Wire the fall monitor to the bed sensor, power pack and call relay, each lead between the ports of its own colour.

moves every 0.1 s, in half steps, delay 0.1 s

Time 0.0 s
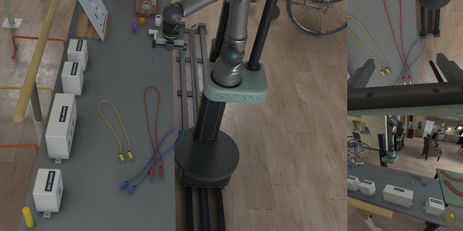C546 R525790611500600500600500500110e596726666

hold
B503500498
B512500493
B524500487
B535501480
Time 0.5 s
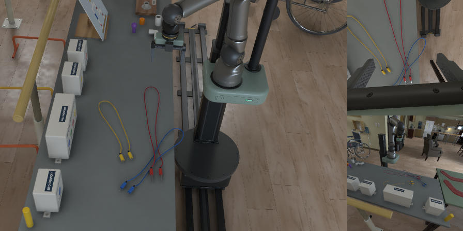C546 R524790609500600500600500499110e596726664

B545502474
B552502470
B558504467
B561506465
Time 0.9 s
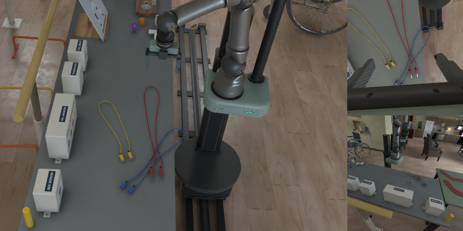C546 R518790595500600500600500491110e595726646

B562507464
B561509464
B557511466
B551511469
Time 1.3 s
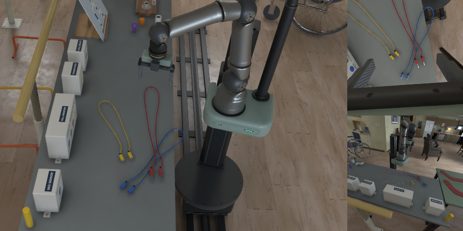C546 R512790577500600500598500480110e594726619

B543510473
B534509478
B525507484
B515504491
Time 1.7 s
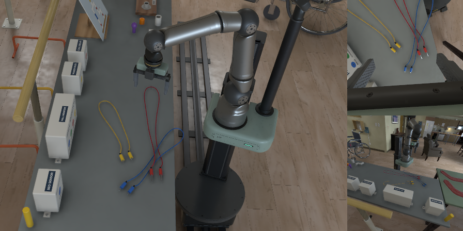C546 R509790566500600500596500472110e593726600

hold
hold
hold
hold
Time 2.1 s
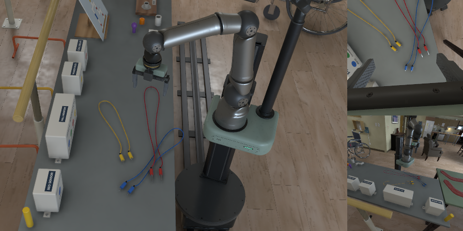C546 R508790565500600500596500471110e593726596

hold
hold
R496514497498496500460
R491530493494490501460
R482556486490482503460
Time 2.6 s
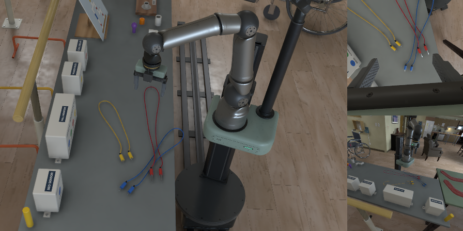C546 R507792564500600499596500473081e592726596

R473578481486478504460
R469592478484476502461
R469596478484474502500
R469598478484474502500
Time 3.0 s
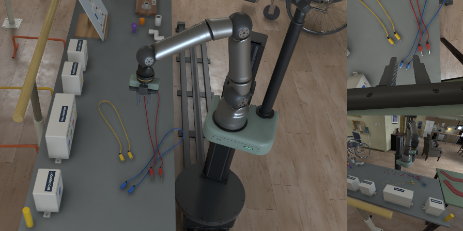C546 R502810560499599488600500491027e586727594

R469598478484474500500
R469598478484474500500
R469598476484474500500
R469598476484474498500
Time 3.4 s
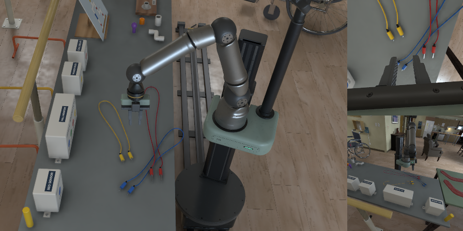C546 R495833555503597476599500511027e572732590

R467598478484474498500
R467596478483474496500
R471592480483476496500
R476580483485478496500
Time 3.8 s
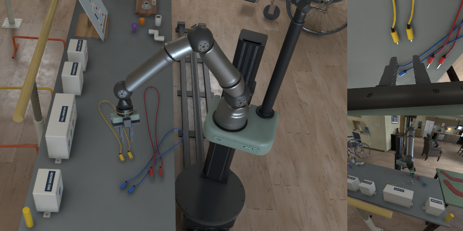C546 R487855549512593466595499531027e552742588

R480562486490482497500
R485542490494490499500
R491526495
R498512498
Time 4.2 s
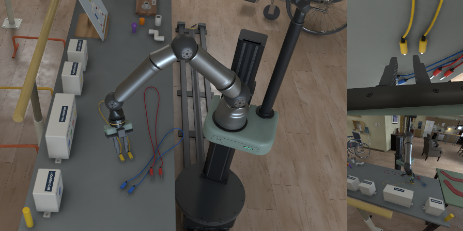C546 R483867547518590461591500542027e538753589

R500502498500500500500
hold
hold
R500508502
R500518502
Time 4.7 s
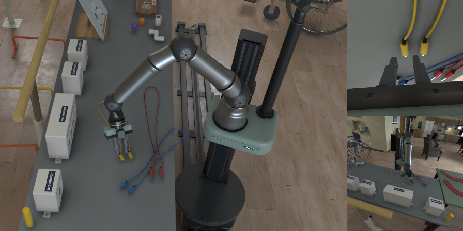C546 R483868546518590461591500542027e537754589

R500524502500502500500
R500526502
R498524500
R498518500
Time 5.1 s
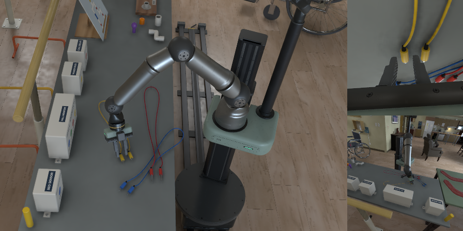C546 R483873547518590461591500541027e535756589

R500508500
hold
R500500500
R500500500500502500473
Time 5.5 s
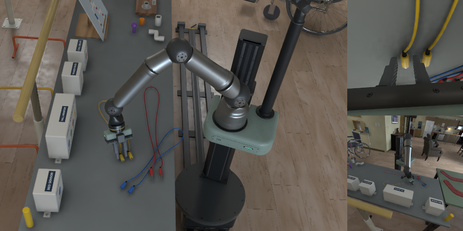C546 R483875547518590461591500541027e533758589

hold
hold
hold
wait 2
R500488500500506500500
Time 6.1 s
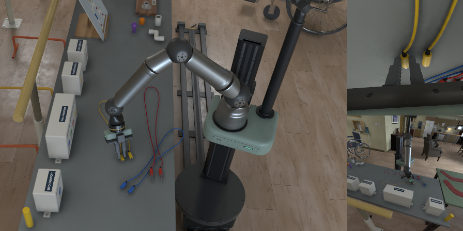C546 R483875547517590461592500540013e534758589

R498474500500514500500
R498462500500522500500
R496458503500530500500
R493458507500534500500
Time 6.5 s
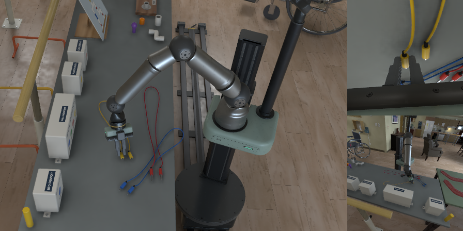C546 R483870547513590459595500530014e537754590

R489460511500536500500
R484464518500536500500
R479468525500536500500
R478474531500536500500
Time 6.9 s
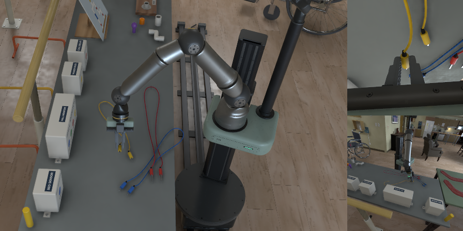C546 R480861549501590457600500503014e545747591

R476480533500534500500
R474484534500534500500
R472488536500536500500
R474490536500536500500
